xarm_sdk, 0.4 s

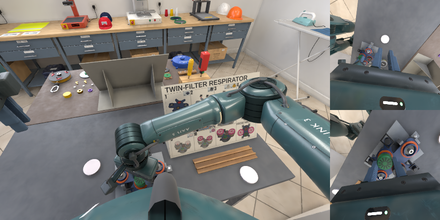R 285 78 94, -1 1 -100, 37 93 1, 42. L 325 332 318, 0 0 -100, 91 42 0, 17. Base. Head 0 45. Camera 111 0 570, 71 0 -70, 0 -100 0
right.set_servo_cartesian([285.3, 77.9, 94.2, 179.6, -0.5, 158.3])
right.set_gripper_position(322)
left.set_servo_cartesian([325.0, 331.9, 317.7, 179.8, -0.1, 114.6])
left.set_gripper_position(134)
base.move(0.0, 0.0, 0.0)
head.move(0.0, 44.7)

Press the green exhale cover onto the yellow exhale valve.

right.set_servo_cartesian([285.9, 79.0, 87.9, 179.6, -0.5, 158.3])
right.set_gripper_position(259)
base.move(-0.2, 0.0, 0.0)
